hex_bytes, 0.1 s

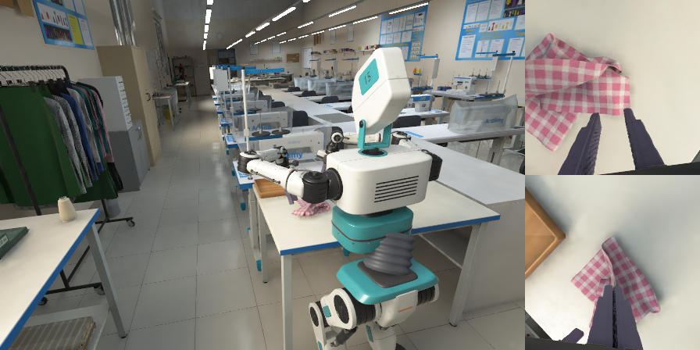R 289 624 1414, -27 96 -1, 77 21 -61, 2. L 128 677 1322, 25 95 -16, -53 0 -85, 34. Base. Camera 743, -2 37 93, 100 5 0

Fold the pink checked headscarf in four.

83D81E7DA80B7F774CFFF7E77BB7E882B7F777EBB7800800800
